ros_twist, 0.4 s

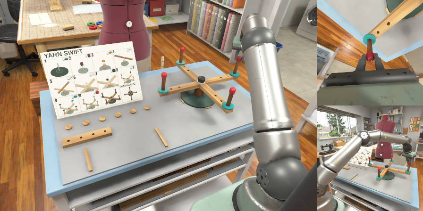R 657 -407 210, 29 -22 -93, 61 79 0, 24. Base. Camera -119 446 714, 70 -36 -62, -42 -91 5

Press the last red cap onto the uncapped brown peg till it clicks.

twist: {linear: {x: -0.002, y: 0.001, z: -0.010}, angular: {x: 0.00, y: 0.00, z: 0.00}}
gripper: {position: 0.000}
cmd_vel: {linear: {x: 0.000, y: 0.000}, angular: {z: 0.000}}
